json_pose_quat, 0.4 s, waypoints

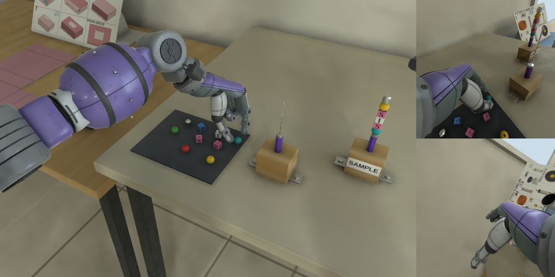R 488 -339 334, 78 61 12, 62 -78 -10, 96, tips 15 -12 123, 21 106 124, 4 106 125, -13 107 122. L 692 -71 29, -22 -31 -93, -86 50 3, 13, tips 15 -27 124, 15 -66 126, 7 -44 75, -10 -40 66. Camera 130 -214 500, 72 26 -64, 32 -95 -3
{"right": {"position": [0.488, -0.339, 0.334], "rotation": [0.278, -0.638, -0.186, -0.694], "gripper": 0.096, "thumb": [0.015, -0.012, 0.123], "index": [0.021, 0.106, 0.124], "middle": [0.004, 0.106, 0.125], "ring": [-0.013, 0.107, 0.122]}, "left": {"position": [0.692, -0.071, 0.029], "rotation": [0.175, 0.492, -0.849, 0.083], "gripper": 0.013, "thumb": [0.015, -0.027, 0.124], "index": [0.015, -0.066, 0.126], "middle": [0.007, -0.044, 0.075], "ring": [-0.010, -0.040, 0.066]}}

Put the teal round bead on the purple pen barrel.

{"left": {"position": [0.692, -0.072, 0.015], "rotation": [0.174, 0.492, -0.849, 0.083], "middle": [0.006, -0.044, 0.074], "ring": [-0.010, -0.040, 0.065]}}
